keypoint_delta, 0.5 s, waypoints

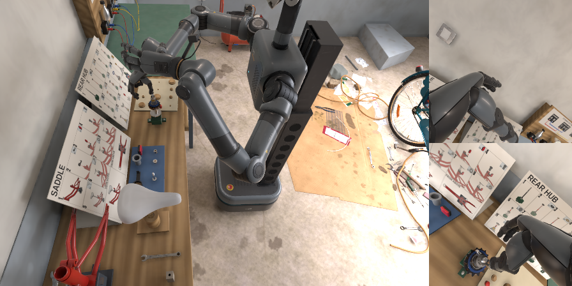R -278 781 875, 20 98 -1, -95 19 -23, 48, tips 18 17 123, 27 82 125, 6 82 125, -13 41 67. L -190 433 695, -44 16 88, 90 8 44, 96, tips 17 13 122, 29 -106 123, 6 -107 125, -18 -107 121. Base. Camera 1754, 5 79 61, 100 -7 0

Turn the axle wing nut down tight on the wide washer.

R526501477508498503492501499t497492500i500500500m500500500r500500500 L501500500499499500499500499 B500500500
